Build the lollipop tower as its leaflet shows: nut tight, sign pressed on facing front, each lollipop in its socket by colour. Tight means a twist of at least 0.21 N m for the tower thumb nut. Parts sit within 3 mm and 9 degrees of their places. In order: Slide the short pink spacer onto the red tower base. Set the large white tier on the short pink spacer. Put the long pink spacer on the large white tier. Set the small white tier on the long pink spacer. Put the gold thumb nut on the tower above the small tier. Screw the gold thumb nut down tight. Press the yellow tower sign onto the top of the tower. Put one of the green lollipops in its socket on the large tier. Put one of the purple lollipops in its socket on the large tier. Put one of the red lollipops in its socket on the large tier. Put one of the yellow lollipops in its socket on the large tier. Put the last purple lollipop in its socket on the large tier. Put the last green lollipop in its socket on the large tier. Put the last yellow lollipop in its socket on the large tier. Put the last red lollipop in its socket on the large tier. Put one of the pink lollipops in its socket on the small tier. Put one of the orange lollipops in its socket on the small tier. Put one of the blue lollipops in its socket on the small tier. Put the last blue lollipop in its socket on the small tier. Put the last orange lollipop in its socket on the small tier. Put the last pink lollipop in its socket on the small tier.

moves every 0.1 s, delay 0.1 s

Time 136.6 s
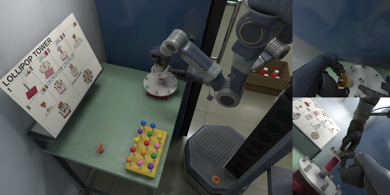C551 R539693436425555538444418510000t533578595i529610621m506540564r490537559l478538555e657661449 L519672437500600500547500412036t515479625i524428625m506428625r490460566l479461559e584661380

hold
Lt500494500i500506500m500505500
R503510502
L500500500500501500500t500495500i500506500m500505500
Lt500500499i500506500m500505500
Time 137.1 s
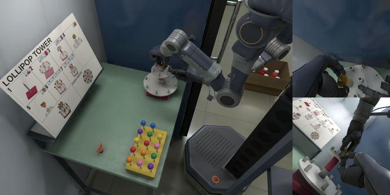C551 R539693436425555538444417510000t533578595i529610621m506540564r490537559l478538555e657661449 L519672437500600500546500411027t515476625i524434626m506433625r490460566l479461559e584661380

Li500506500m500505500
Ri498477504 L501500500500501500500i499501500m500505500
L501500500500505500500t501498500i499503499m500501500
R503510501 L501500499500509500500t502485497i499508497m500505497r500500498l500500499
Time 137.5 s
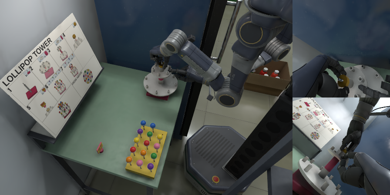C551 R539693436425555538444417510000t533578595i529610621m506540564r490537559l478538555e657661449 L518672437500600500543500410026t515477624i524436626m506437626r490460566l479461559e583661381

L501500499500514500500t502476494i498513496m500509496r500500497l501500497
L501500499500518500500t501476493i498513496m500509496r500500497
L502499500500520500500t501475492i498516495m500510496r500500497l501499497
Ri498476505 L502499500500521500500t499472490i498518494m499511495r500500497
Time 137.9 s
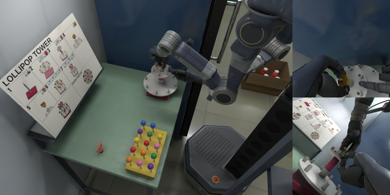C551 R538693436425555538444417510000t533578595i528610621m506540564r490537559l478538555e657661449 L518672437500600500519500402022t519474624i524435626m506438625r490460563l479461556e579661385

L503500500500521499500t498469488i497520492m499512494r500500497l500500498
L503499500500521500500r500500497l500500498
L503499500500521500500t495471489i496519493l500500498
L503499500500520500500r500499497l500499498
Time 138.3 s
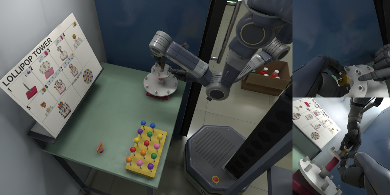C551 R538693435425555538444417510000t533578595i528610621m506540564r490537559l478538555e657661449 L518673437500600500485500401020t521472624i525436626m504439624r490460559l479460553e573660390

Ri499475506 L503499500500513500500
Lt493472489l500499498
Ri499476506 Lt492472489r500499499
hold
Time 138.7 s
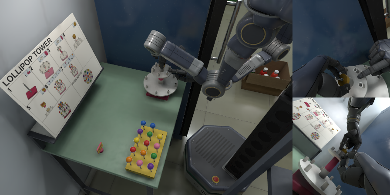C551 R539693435425555538445417510000t533578595i529610621m506540564r490537559l478538555e657661449 L518673437500600500478500402020t520472624i526436626m504439624r490459557l478459551e571659391

hold
Ri498475505 Lt491472489m502512495r499499499l500499500
L501499500500500500500
hold
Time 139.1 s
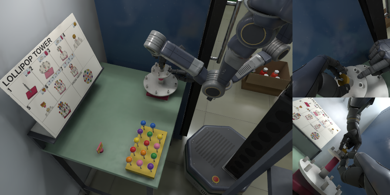C551 R539693435425555538445417510000t533578595i529610621m506540564r490537559l478538555e657661449 L518672437500600501478501402020t519473624i526436626m505438625r490458556l478458551e571659391

hold
Lt491472489r500499500
L501499500500500500500
Ri497476505
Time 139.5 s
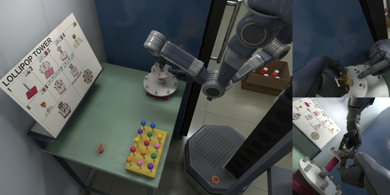C551 R539693435425555538445417510000t533578595i529610621m506540564r490537559l478538555e657661449 L518672437500600501479501402021t517473624i526436626m505438625r490457556l478458551e571659391

hold
hold
Lt496473490i495518493m500512494
Lt496487496i497509497m500506497
Lt501500500i501500500m500500501
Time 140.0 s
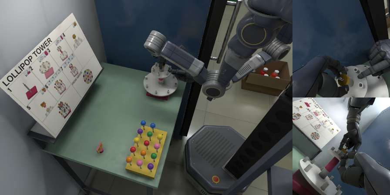C551 R539693435425555537444417509000t533578595i529610621m506540564r490537559l478538555e657661449 L518672437500600501479501402021t516473624i526436626m505438625r490457556l478458551e571659391

Lt500502500i500499500m500498500
Lt500502500i500497500m500497500
Lt499503500i500497500m500496500
L501500500t499507500i500491499m501491500r500501502l500501502
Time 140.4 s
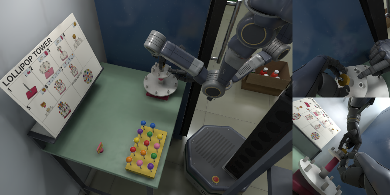C551 R539693435425555537444417510000t533578595i528610621m506540564r490537559l478538555e657661449 L518672437500600501479501402028t517476624i527433626m505434625r490457556l478458551e570659391

Ri498475504 Lt499506500i498493499m501492500r500503504
Lt499502500m501495500r500502506l501502505
Li498499500r500501503l501501503
Ri499476505 Li499501500r500500502
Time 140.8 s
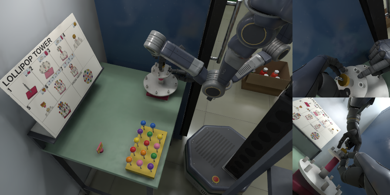C551 R538693435425555538444417510000t533578595i528610621m506540564r490537559l478538555e657661449 L518672437500600501478501402039t515481624i525426625m506427625r490460562l478460555e570659391

Lr500500502l501501503
hold
Lr500500502
Lr500500502l500500502
Lr500500502
hold
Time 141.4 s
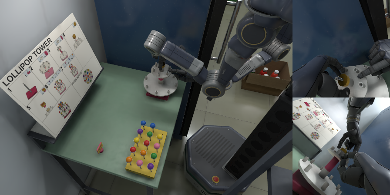C551 R539693436425555538444417510000t533578595i529610621m506540564r490537559l478538555e657661449 L518672437500600501478501402038t515480624i524427625m506427625r490460566l479461559e570659391

Lm500501500
R503510502 L502491500499501500500t500495500i500504500m500505500
L502479500
R504510503 L499474497500496500500i500504500m500504500
L494477493500489499500t500501500i499500500m500501500
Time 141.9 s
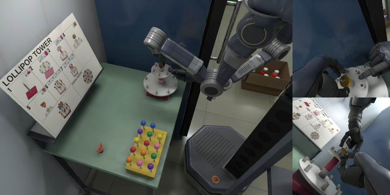C551 R539693436425555537444417510000t533578595i529610621m506540564r490537559l478538555e657661449 L518665437500600500480500402030t515476624i524431625m506432625r490460566l479461560e567658393

L485483483500481498500t500492499i499504500m500504499r500500499l500500499
L475488470500474498500t500498500i500502500m500501500r500500501l501500500
Ri497475506 L468494461500471498500t500491498i500505499m500505498r500500499l500500499
L464500457500471498500t501482495i499510498m500509497r500500497l500500498
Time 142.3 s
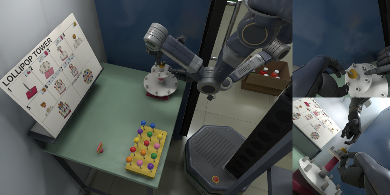C551 R539693436425555537444417510000t533578595i529610621m506540564r490537559l478538555e658661449 L510660427503600501511500401023t516472624i523433625m506434625r490460566l479461559e564658394

R503508503 L462505455500473498500t499502501i500499501m500498501r500500501l500500501
R503504503 L463508455500476499500r500500502l500500501
R503500503 L464511455500478499500i501494501r500500502
R503497503 L465514455500480499500t500505501
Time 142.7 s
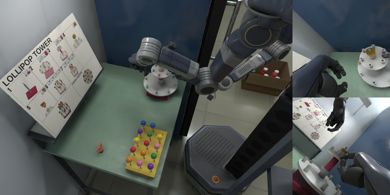C551 R539692436425555537444418510000t533578595i529607623m506540564r490537559l478538555e658661449 L493663407505600503549500413022t515471624i523434626m506434625r490460566l479461559e559656392

R504494502i497477504 L466516455500482500500
R506491501 L467518456500483500500
R508489500i497486501 L468520456500484500500
R510488498i498493500 L469521456500485500500
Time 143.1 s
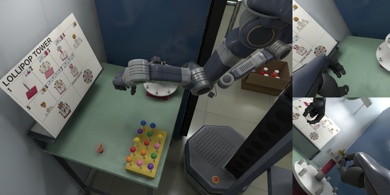C551 R540688436427557538442419510000t533578595i527591627m506540564r490537559l478538555e661661450 L478670387506600506571500430026t515474625i524433625m506433625r490460566l478461559e551654389

R514497495499497500500i499498499 L469523456500486501500
R517512492498492500500i502512498 L469525457499486501500
R523528489496487499500i502516498 L470527457499487500500
R531539485493481498500i502513498 L471529458500488500500
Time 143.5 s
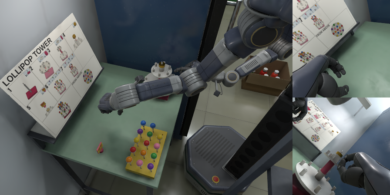C551 R546690433424558530441420507000t533578595i527594625m506540564r490537559l478538555e669661452 L463681368506600508585499447026t515474625i524433625m506433625r490460566l478461559e542650384

R537544483491478496500i501512497 L473530459500489501500
R541545483490477493500 L474531461500489501500
R545541484489477490500i501506498 L478528467500490501500
R548538486488477486500e518491527 L484523476499492501500
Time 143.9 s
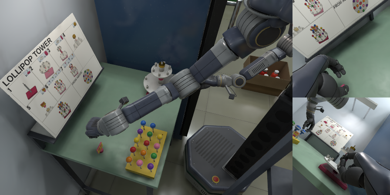C551 R562710425425566496434425496000t533578595i528608622m506540564r490537559l478538555e681658457 L451695350505599510593499463026t515474625i524433625m506433626r490460566l478461559e533643375

R550530490487480482500e516489536 L492515487499495501500
R553523495487485478500e515485541 L498506496499498501500
R554513501488491476500e519481538
R553504506489497475500e522477534
